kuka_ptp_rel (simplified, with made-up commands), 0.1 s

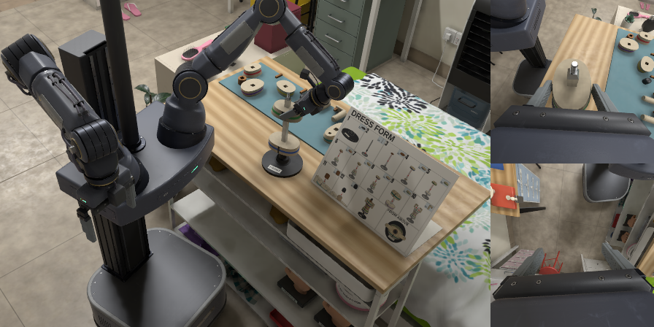R joints 19 -6 2 94 -19 87 -18, 324 -399 433, 0 0 -100, 0 100 0, 110. L joints 35 35 20 89 -35 102 2, 326 390 247, -70 -1 -71, -2 100 0, 75. Torso joints 584. Base. Camera 980 -887 1320, -40 62 -68, 83 56 3

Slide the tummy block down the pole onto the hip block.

L: PTP_REL {A1 0.23, A2 1.93, A3 -0.78, A4 0.49, A5 -0.88, A6 -2.89, A7 0.69}
L: GRIP(72.8)
